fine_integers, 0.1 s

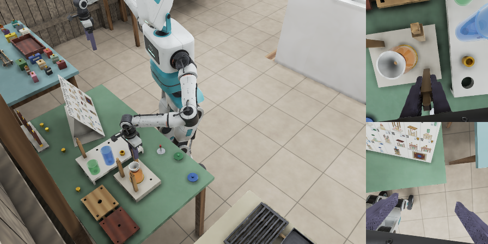R 409 -368 1145, 0 0 -100, 0 -100 0, 128. L 449 379 853, 0 0 -100, 26 -96 0, 17. Base. Camera 642 1389 2112, -31 -63 -72, -89 46 -3
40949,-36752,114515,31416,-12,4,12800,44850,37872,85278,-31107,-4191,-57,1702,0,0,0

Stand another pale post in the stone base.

40983,-36753,114497,31414,-14,0,12800,44896,37853,84184,-31109,-4185,-70,0,10,4,-1
